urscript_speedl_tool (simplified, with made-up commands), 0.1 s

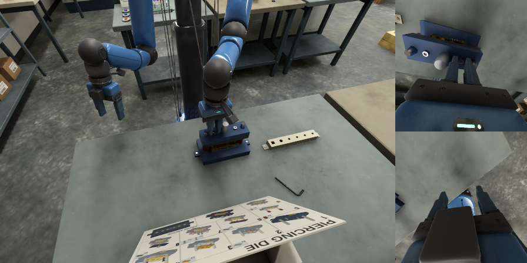R -336 495 500, -5 98 -20, -96 0 28, 70. L 44 507 427, 0 100 -1, -96 0 -29, 18. Base. Camera 645, -2 77 64, 100 3 0

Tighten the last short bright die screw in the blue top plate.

right: speedl(in_tool([0.000, 0.000, 0.000, 0.00, 0.00, 0.00]), a=5)
right: rq_move(65)
left: speedl(in_tool([0.006, -0.004, -0.095, 0.00, 0.00, 0.00]), a=5)
left: rq_move(207)
set_base([0.000, 0.000, 0.00])
